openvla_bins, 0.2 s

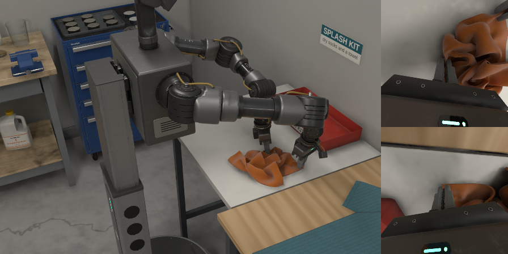R 438 150 1773, -6 75 66, -76 40 -52, 4. L 320 99 1854, 23 82 53, -8 55 -83, 5. Base. Camera 1990, -5 -83 -56

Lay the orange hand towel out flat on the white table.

124 116 119 126 132 129 6 125 114 122 130 138 138 0 128 128 128
